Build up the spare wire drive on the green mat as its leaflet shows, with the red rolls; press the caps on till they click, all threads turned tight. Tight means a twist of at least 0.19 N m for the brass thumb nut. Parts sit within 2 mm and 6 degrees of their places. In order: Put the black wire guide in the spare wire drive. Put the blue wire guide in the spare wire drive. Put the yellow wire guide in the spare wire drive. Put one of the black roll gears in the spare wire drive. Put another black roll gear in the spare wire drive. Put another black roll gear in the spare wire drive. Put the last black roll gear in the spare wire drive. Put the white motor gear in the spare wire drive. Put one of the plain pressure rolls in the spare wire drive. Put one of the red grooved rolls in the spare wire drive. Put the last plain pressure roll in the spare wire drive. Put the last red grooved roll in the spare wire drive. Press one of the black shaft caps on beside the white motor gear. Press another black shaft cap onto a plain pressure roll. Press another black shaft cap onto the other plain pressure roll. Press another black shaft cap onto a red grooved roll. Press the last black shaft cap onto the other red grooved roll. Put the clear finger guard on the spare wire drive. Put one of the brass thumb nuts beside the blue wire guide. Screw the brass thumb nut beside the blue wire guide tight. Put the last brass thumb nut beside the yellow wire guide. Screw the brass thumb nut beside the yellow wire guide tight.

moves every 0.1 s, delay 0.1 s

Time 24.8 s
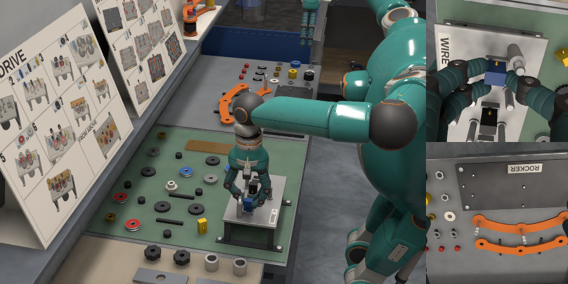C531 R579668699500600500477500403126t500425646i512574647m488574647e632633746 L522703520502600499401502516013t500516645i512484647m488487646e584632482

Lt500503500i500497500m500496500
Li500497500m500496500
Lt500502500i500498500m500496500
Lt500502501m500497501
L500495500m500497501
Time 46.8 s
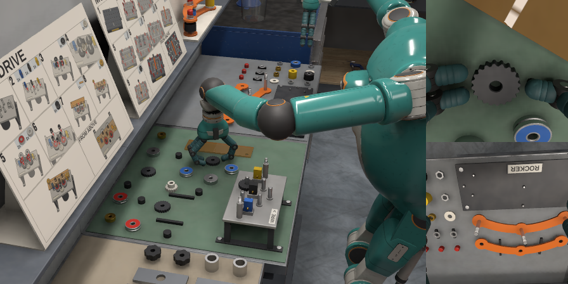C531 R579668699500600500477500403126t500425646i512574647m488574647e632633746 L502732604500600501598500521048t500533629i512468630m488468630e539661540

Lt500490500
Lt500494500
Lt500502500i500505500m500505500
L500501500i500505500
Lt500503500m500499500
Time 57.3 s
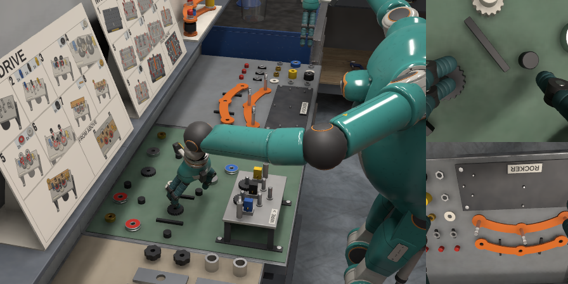C531 R579668699500600500477500403126t500425646i512574647m488574647e632633746 L489724555489593535582489557078t500547646i512454647m488451646e559653498

L525501494
L519501496m500506500
L512501497
L507501498
L503501500m500504500
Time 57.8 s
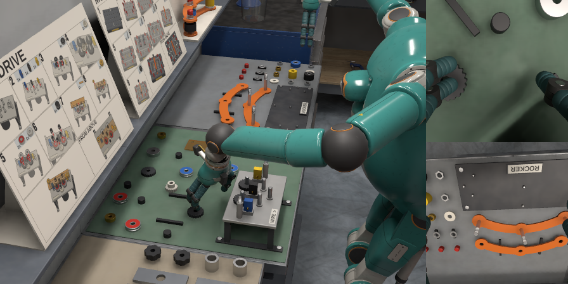C531 R579668699500600500477500403126t500425646i512574647m488574647e632633746 L501724552489593535582489557076t500547646i512454647m488454647e567649491

hold
hold
L500495500500497499500t500494495i500508492m500501500
L500490500499493499500t500490489i500512487
L498485500497485499500t500489486i500511485m500499500
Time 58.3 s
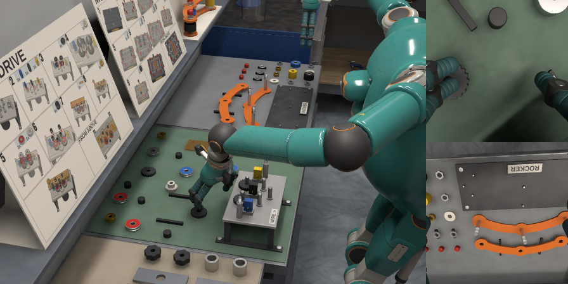C531 R579668699500600500477500403126t500425646i512574647m488574647e632633746 L502723552489593534580488559069t500543643i512460643m488455647e567649490

L498483499496478498500t500491492i500499501m500503499
L495483496495471497500t500496502i500498504m500507497
L491486493495467495500t500502502i500502496m500507492
L489490492495465495500t500502499i500504493m500510485
L488494492495464494500i500503493m500502493
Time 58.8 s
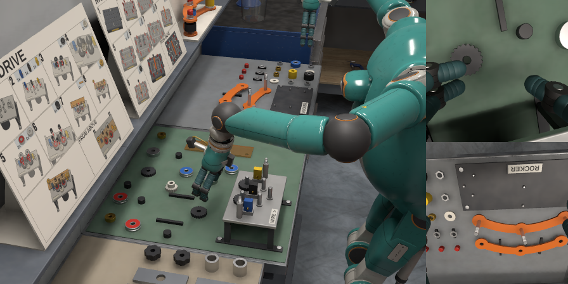C531 R579668699500600500477500403126t500425646i512574647m488574647e632633746 L498715549481596518541491591053t500535636i512467635m488463641e567644491

L488498491496464494500t500500496m500502493
L488501491497465494500t500499497m500501496
L491507493498465493500t500498497e486503514
L493512495499465493500t500500502i500502499m500501500e486504514
L495516497500465493500t500501502i500500501m500500499
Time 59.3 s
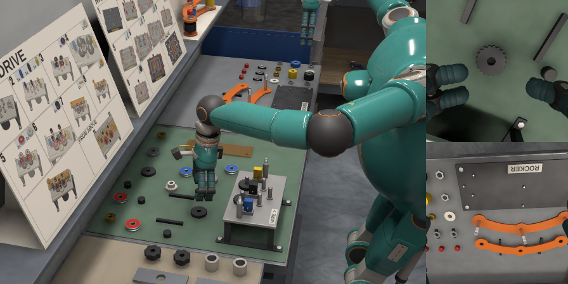C531 R579668699500600500477500403126t500425646i512574647m488574647e632633746 L493716545487599501474495596049t500534630i512468630m488468631e560645497

L497518499501466493500t500499499i500500501
L499518500502469494500i500499500
L500518500502473495500t500499498
L500514500501481497500t500500499
L500510500501489498500
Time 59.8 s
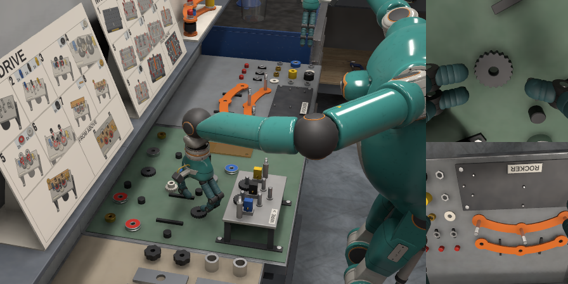C531 R579668699500600500477500403126t500425646i512574647m488574647e632633746 L492725544499600500425499567048t500533630i512468630m488468630e554650503

L500505500501495499500
hold
hold
L500503500
L501506500
L501510500
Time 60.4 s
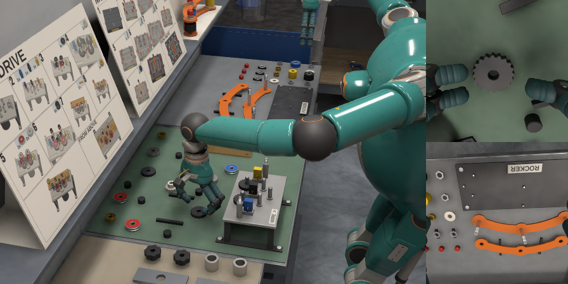C531 R579668699500600500477500403126t500425646i512574647m488574647e632633746 L492728544500600501421500561048t500533629i512468630m488468630e553652504

L501513500
L501512500
L500508500
hold
Lt500500501i500500501m500501501
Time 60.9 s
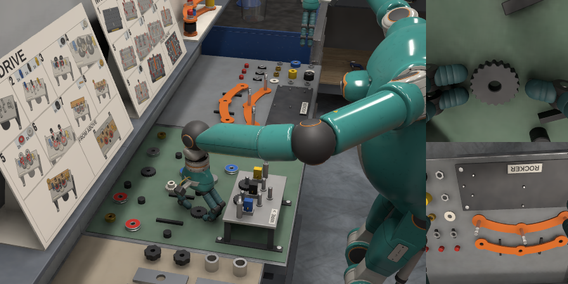C531 R579668699500600500477500403126t500425646i512574647m488574647e632633746 L492733544500600501421500561048t500533629i512468630m488468630e553654504

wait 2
Lt500493500i500505501m500506501
Lt500490500
Lm500505500
Lt500496500i500505500m500505500
Lt500503500i500505500m500505500
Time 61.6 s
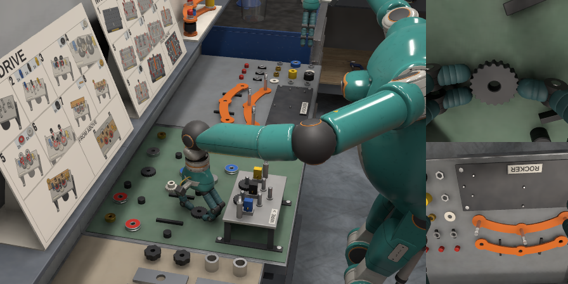C531 R579668699500600500477500403126t500425646i512574647m488574647e632633746 L492732544500600500421500561038t500525630i512470630m488471631e553654504

Lm500501500
Lt500502500i500501500
Lt500499499i500501499m500502499
Lt500496498i500503499m500504499
hold
L500499500t500496499i500504500
L500493500m500504499
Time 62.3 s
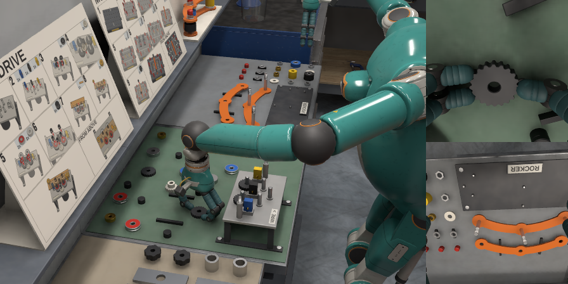C531 R579668699500600500477500403126t500425646i512574647m488574647e632633746 L492733544500600500421500561035t500525628i512473630m488474630e553654504

L500481501
L500467501t500496499i500504499m500504499
L502458499500499500500
L505454497
L511457495t500495498m500504499
